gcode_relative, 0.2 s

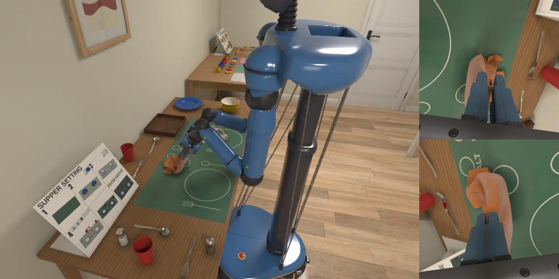R 449 -48 926, 50 0 -87, -87 -1 -50, 3. L 449 72 926, 49 1 -87, 87 0 49, 10. Base. Camera 53 1017 1719, 21 -80 -56, -97 -25 -1

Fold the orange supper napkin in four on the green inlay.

T1 G91 G1 X-15.9 Y1.9 Z-16.1 A0.5 B2.1 C0.0 S0.0
T2 G91 G1 X-15.9 Y1.7 Z-15.8 A0.0 B2.2 C0.0 S5.7
